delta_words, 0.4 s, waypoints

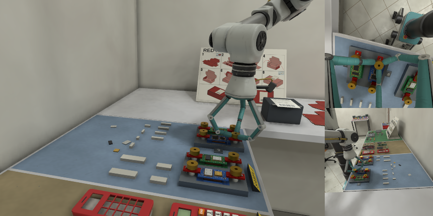R 217 286 579, 1 100 4, -49 4 -87, 20, tips 0 -17 166, 14 9 167, -14 8 167. Base. Camera 298, 0 30 95, 100 -2 0

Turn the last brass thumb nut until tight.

R right 0 tipnear 1 ccw 48 tipright 2 open 6t500496500i503502500m497502500 B500500500
